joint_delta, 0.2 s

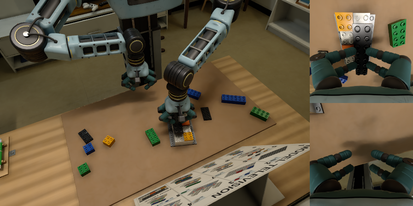R joints 63 52 -98 136 -123 82 15, 280 -140 79, 0 0 -100, -31 -95 0, 36, tips 19 -26 110, 19 26 110, -19 26 110, -19 -25 110. L joints 74 -6 -101 56 -98 74 -43, 481 -72 60, 0 0 -100, -31 -95 0, 17, tips 19 16 108, 19 -17 109, -19 -17 109, -19 19 109. Torso joints 740. Base. Camera 879 -294 682, -62 22 -75, 39 92 -5

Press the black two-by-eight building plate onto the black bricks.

R500500500499501499499500t500500500i500499500m500500500r500500499 L493495497487499495495485t500499499i500504497m500504497r500495497
